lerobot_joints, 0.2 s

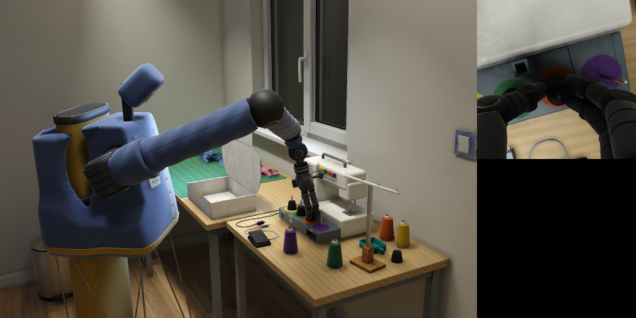R joints 114 -3 -111 97 -64 9 -98, 707 245 96, 19 4 -98, 30 -95 2, 23, tips 0 -24 176, 15 20 178, -15 23 178. Torso joints 544. Camera 835 -1647 858, -21 94 -27, 98 21 -4
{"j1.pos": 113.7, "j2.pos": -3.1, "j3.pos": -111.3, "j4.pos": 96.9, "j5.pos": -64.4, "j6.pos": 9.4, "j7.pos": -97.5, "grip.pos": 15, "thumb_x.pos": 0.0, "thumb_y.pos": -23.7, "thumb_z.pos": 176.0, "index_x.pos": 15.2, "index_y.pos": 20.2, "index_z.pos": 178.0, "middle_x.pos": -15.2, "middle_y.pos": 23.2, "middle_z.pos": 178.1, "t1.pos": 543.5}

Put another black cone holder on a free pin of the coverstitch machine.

{"j1.pos": 113.4, "j2.pos": -3.2, "j3.pos": -111.5, "j4.pos": 96.8, "j5.pos": -64.2, "j6.pos": 9.0, "j7.pos": -97.5, "grip.pos": 5, "thumb_x.pos": 0.0, "thumb_y.pos": -16.2, "thumb_z.pos": 173.9, "index_x.pos": 15.2, "index_y.pos": 14.4, "index_z.pos": 176.4, "middle_x.pos": -15.2, "middle_y.pos": 16.8, "middle_z.pos": 176.5, "t1.pos": 543.6}
